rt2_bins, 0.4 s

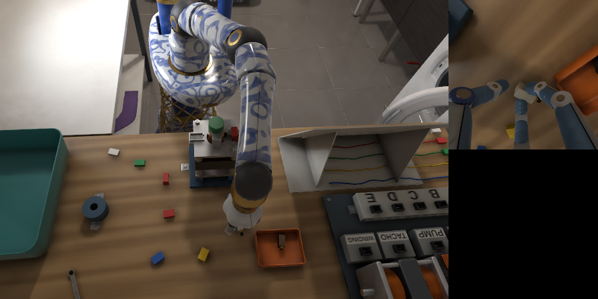R 679 13 39, 0 -1 -100, 99 15 0, 23, tips 0 -31 147, 14 4 149, -13 4 149. Camera 891 -121 789, -50 17 -85, 24 97 6

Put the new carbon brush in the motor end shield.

0 117 128 189 128 128 128 240 128 128 128 128 128 128 128 128 128
